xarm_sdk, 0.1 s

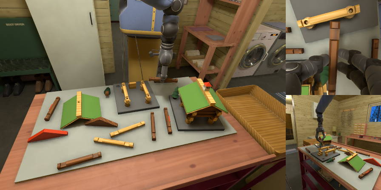R 601 109 157, 0 1 -100, -100 3 0, 13, tips 0 -18 177, 15 17 178, -15 18 178. Base. Camera 1296 -7 617, -76 1 -65, -2 100 5
arm.set_servo_cartesian([601.4, 108.6, 156.7, -180.0, 0.4, -91.5])
arm.set_gripper_position(73)
arm.move_thumb(0.0, -18.4, 176.6)
arm.move_index(15.2, 16.9, 178.1)
arm.move_middle(-15.2, 17.6, 177.8)
base.move(0.0, 0.0, 0.0)

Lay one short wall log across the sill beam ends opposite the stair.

arm.set_servo_cartesian([629.8, 65.0, 156.7, -180.0, 0.3, -86.0])
arm.set_gripper_position(0)
arm.move_thumb(0.0, -8.2, 172.8)
arm.move_index(15.2, 8.1, 174.6)
arm.move_middle(-15.2, 10.8, 175.3)
